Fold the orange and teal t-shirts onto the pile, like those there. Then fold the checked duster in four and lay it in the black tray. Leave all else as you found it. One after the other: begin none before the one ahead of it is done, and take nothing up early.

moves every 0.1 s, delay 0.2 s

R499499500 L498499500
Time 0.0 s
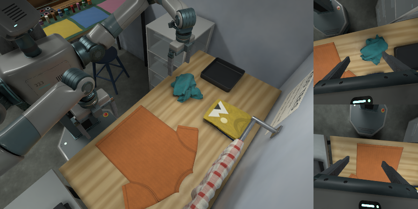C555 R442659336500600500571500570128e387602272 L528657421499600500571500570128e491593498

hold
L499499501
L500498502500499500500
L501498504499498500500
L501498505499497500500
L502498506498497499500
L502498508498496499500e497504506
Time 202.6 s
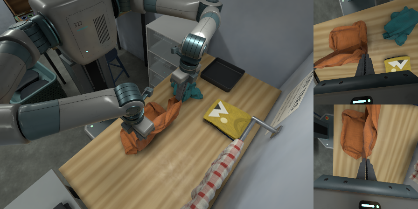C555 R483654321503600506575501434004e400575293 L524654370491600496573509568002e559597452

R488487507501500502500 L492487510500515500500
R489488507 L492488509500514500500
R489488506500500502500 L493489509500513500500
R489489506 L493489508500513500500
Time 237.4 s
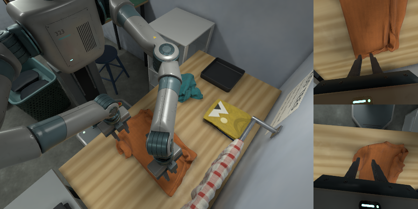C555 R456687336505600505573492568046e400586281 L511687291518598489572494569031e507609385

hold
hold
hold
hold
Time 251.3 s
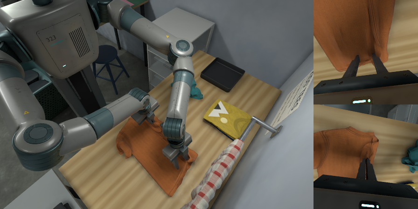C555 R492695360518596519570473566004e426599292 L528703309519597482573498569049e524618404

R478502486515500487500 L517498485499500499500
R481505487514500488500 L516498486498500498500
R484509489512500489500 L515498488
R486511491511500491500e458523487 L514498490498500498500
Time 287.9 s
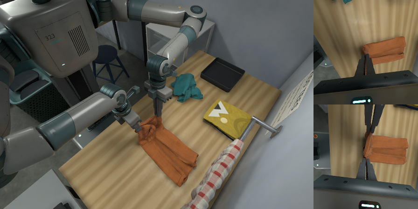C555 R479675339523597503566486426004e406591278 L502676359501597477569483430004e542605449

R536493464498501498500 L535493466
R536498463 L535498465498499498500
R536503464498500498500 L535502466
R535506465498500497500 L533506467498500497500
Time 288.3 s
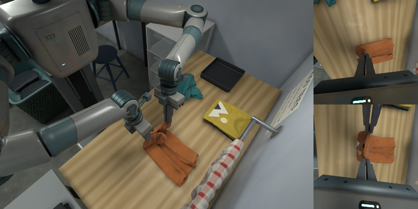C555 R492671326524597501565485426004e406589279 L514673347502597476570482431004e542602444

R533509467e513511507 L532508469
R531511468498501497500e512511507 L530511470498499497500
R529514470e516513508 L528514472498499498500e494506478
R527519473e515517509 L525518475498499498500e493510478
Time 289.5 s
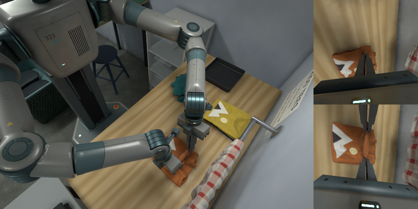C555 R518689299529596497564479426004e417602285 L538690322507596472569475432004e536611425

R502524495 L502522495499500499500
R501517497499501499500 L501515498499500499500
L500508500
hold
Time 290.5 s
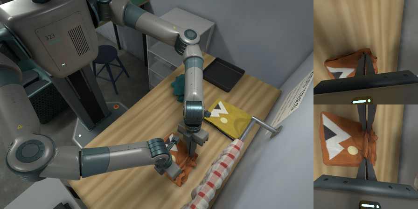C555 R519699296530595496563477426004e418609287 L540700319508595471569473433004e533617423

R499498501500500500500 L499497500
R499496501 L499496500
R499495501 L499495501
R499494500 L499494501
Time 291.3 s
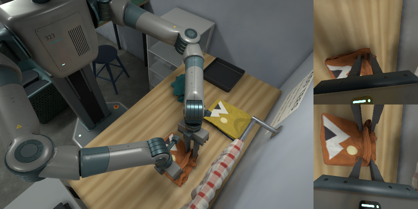C555 R519698297530595496563477426030e418609287 L540698319508595471569473433030e534617423

R514499486495500495500 L512499485495499495500e496502492
R518499482494501493500 L516498482493499494500e496503491
R518498481493502492500 L517497482493498492500e496503492
R514496484493502491500 L515495485493498491500e497504495
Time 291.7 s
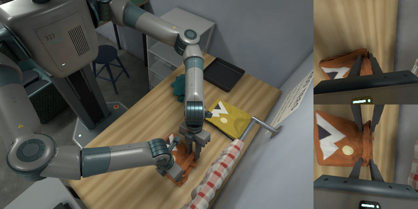C555 R523698293534594492562471427030e419609288 L543698316512594467569469434030e533617422

R508489489493502492500 L509489491493498492500e501498501
R502481493494501494500 L505481497494499494500e504493506
R498475497496501496500 L502475502496499496500e505490507
R497473498497501497500 L501474503497499497500
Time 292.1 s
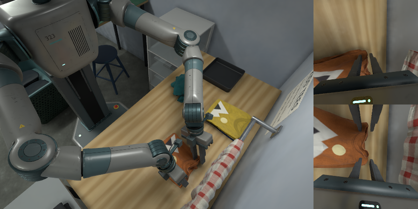C555 R527696288542589484557460428030e419609288 L548696311521589460566457439030e533617421

R498481500 L501481502
R498490500 L500490502
hold
R499499500
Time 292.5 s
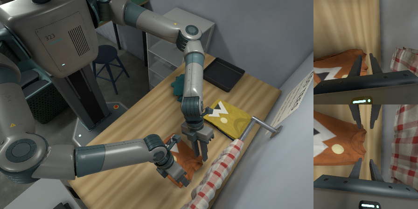C555 R527689287545587480555456429030e417605285 L549689311525587457566453441030e535613424

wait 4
R499499501 L499499501
hold
hold
R491495505499496501500 L498496504500498502500
R483491508499493503500 L496494506500495504500
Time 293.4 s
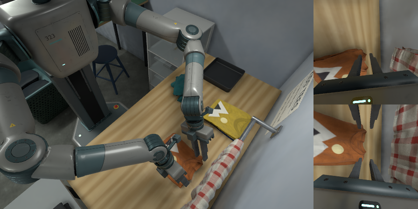C555 R527689287545587480555456429030e416604285 L549688312525587457566453441030e535613424

R476488510498491505500 L495491508500492506500
R475488512498490505503e489485492 L494491509501491507503
R475488513498489506500 L495492510501491508500
R475488514498488506500 L496492509501490508500
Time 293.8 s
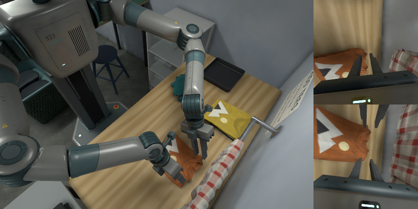C555 R522686290543588482562457434031e414602283 L548687313523588459571456445030e535612425

R475489515497488507500 L496493509501490508500
R475490515497487507500 L496493509501489509500
R476493517497486508500 L496494508501488509500
R478495518496485507503 L497495507501487510503
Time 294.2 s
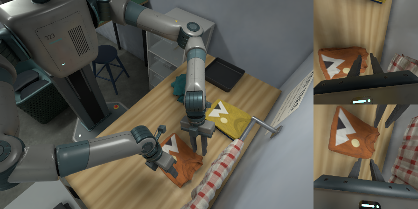C555 R514682294539591485573459445033e410596280 L547685316519591463581464454033e536611426

R479497520495484507500 L497498507501485509500
R480498522493484507500 L498499506501484509503
R481498524493483507500 L498499506501483509500
R482499527492482507503 L498499506502483510500
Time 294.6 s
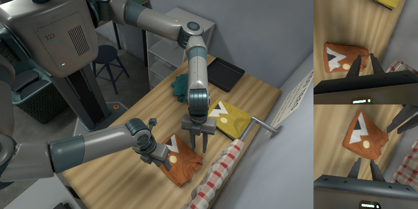C555 R506681301534593487585464462036e408592280 L546683319514593466591474468037e536611427

R484500529492481507500e512490508 L498499506502482510500
R486500530492480507500e516488511 L498499505502481510503
R489499529492480507500 L499499505502481510500
R491499528491480507500 L499499505502480511500e497500492
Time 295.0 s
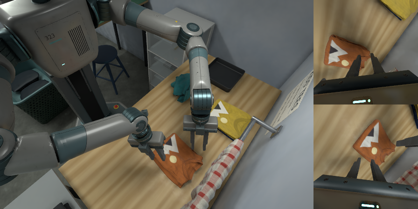C555 R501681310529594485594468485039e410588281 L546683321510595471598486487040e536612426

R496498526491480507500 L499499504502481511500e497500492
R500499523491480507504 L498499502502481510500e496501491
R505500519492480508500 L498499502502481509500
R509500517492481508500 L499500501503481508503
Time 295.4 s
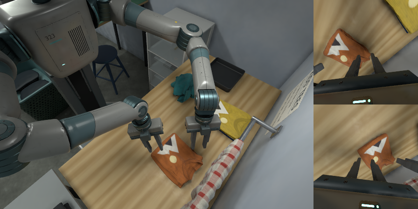C555 R498681319526595481596476511039e416584285 L546683322504597475599499511040e535612424

R513502517493482508500 L499501501503482507500
R515504517494483508500 L499503500503483506500
R517506518494483508500 L498504499503484505500
R518508519494484507503 L497506498503485505500
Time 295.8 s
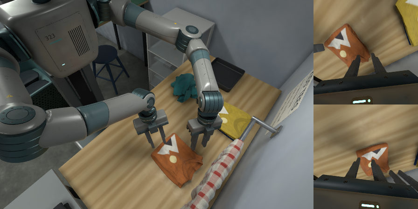C555 R502682325521595478593488535043e425582292 L546684322499598479594508533043e534613421

R519509520494485507500 L497506499503486505500
R519509519495487506500 L497506499503486505503
R519509519495488506500 L497506498503487504500
R518509518495488505500 L497507498502488504500
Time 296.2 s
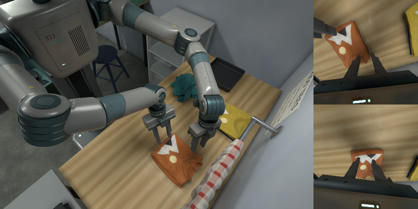C555 R509685331516595475585499552046e435583302 L545686322497598482586512550043e532614418

R517509517496488505500 L497507499502489503500
R517508516496489504500 L497506499502489503500e495501489
R517508516496490504500 L496506498502490503500
R516507515496491504500 L497505498502491503500
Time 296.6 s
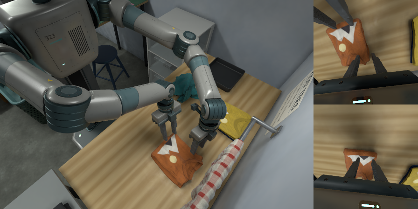C555 R516688338513595472577508564046e443587311 L545689321494599484577514562046e531615415

R511505510 L498503499501494502500
hold
L498499500
hold
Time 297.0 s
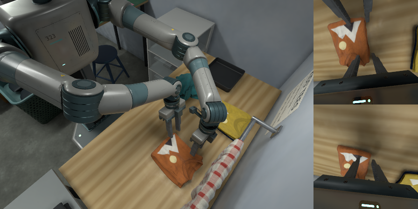C555 R521691342512595469570514570046e449590320 L544691320493599486570515570046e529616413

hold
hold
hold
hold
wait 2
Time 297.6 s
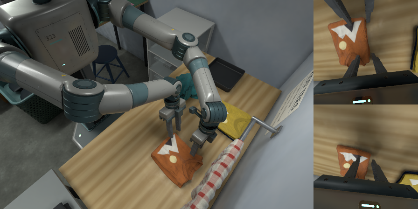C555 R521691342512594469570514570046e449591320 L544691320493599486570515570046e529616413

R499505499 L498506500
R499512498500499500500 L497513500
R499521498 L496522499
R499525498 L496525498
R499525498 L496525498501499500500
R499521498 L496521499
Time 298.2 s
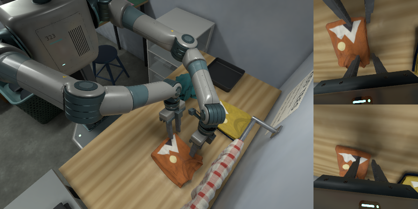C555 R521695342512594469569514571046e449593320 L544695320492599486570515570046e529618412

R499513498 L497513500
L498505500500500500500
hold
hold
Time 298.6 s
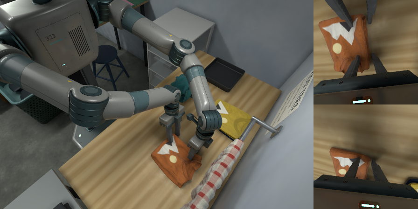C555 R522702341512594469569514571046e449599321 L543703320492599487569515570046e526622410

hold
L498500500
R499501500 L498501500
R499502500 L498502500
L498503500
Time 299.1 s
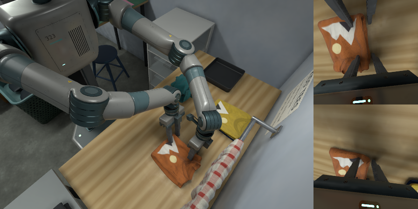C555 R522703341512594469569514571046e449599321 L543703320492599486569515570046e526623410

R499501499 L498503500
R499501499
R499502499 L498502500
L498503500
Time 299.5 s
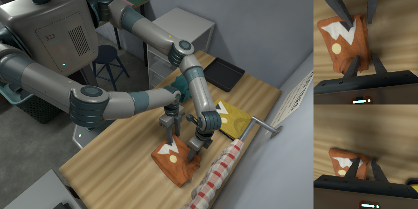C555 R522703341512594469569514571046e450600322 L543704319492599486569515570046e526623410

hold
R499503498
L498504500
R498503497 L497504499
R497502496500500500493 L496504498500500500493
R496502495 L495504497
R496502494499500500487 L494503496500500500488
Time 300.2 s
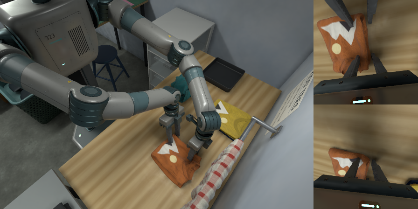C555 R522703341512595470569514571047e449600321 L543704319492599486569515570046e525623410

R496502495 L495503497
R496502496500500500493 L496503498501500500493
R496502496 L495503498
R496502496500500500494 L496503498501500500494
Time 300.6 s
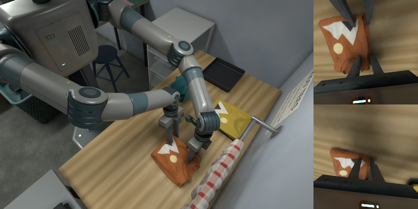C555 R521704340512594469569514571034e449600320 L542704318492599486569516570033e525623409

R496502495 L495503498
R496503495500500500494 L496504498501500500494
R496503495 L496504498
R496503496500500500492 L497504499501500500492
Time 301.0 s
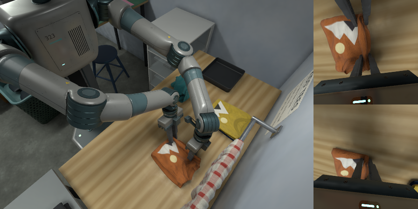C555 R520703339512594469569514571021e448599319 L541704317492599486569516570021e525623408

R497503497500500500492 L497504499501500500492
R497503498500500500495 L498504500501500500495
R498503498500501500495 L498504500500500500495
R498504498
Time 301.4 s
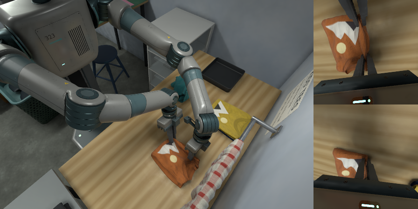C555 R519703338513594469569514571010e448599318 L540704317492599486569516570010e524623408

hold
hold
R498503499
hold
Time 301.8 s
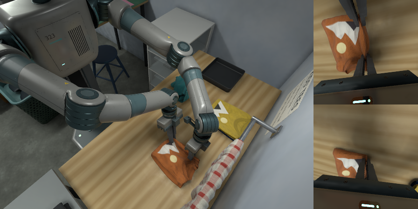C555 R519703338512594469570514570008e448599318 L540704316492599485569516570008e524623408

hold
R499499500499499501500 L499498502498500501500
R500493502497499502500 L501492503495500503500
R502486504494499502500 L503485505491500504500
R504479506492499502500 L505479506488499505500
R504475507491499502500 L506474507486499505500
R504474507491499503500e511494520 L506472507486499506500
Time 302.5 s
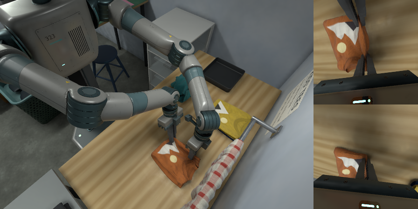C555 R520702338511594466569517571007e449598321 L540702317490598481569521570008e527624412

R503478506492499502500e509500517 L505476506488499505500
R503482504493500502500e507503514 L504481504490499504500
R501488503e504503509 L502488502493499503500
Re502503505
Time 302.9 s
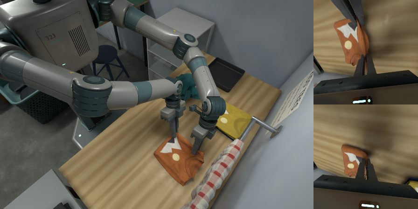C555 R521693340509590457567527569007e452594327 L543693319484593466566536566008e532624425

R499497500499500500500
hold
L498499500
hold
